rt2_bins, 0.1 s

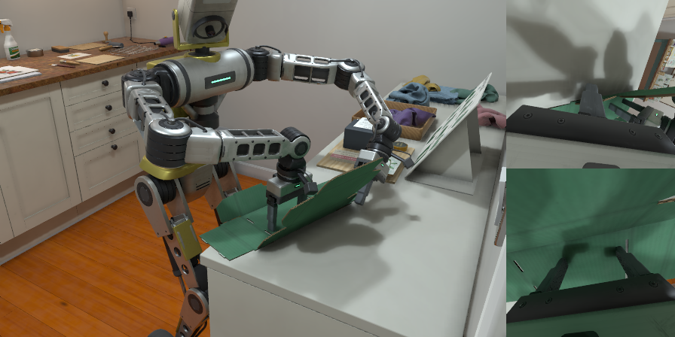R 424 -88 15, -5 1 -100, -12 -99 0, 89. L 526 94 31, 7 -66 -75, -7 -75 65, 0. Base. Camera 976 -843 597, -60 68 -43, 75 66 1

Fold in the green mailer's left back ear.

0 128 128 128 128 128 128 47 115 127 129 128 128 128 255 128 128 128
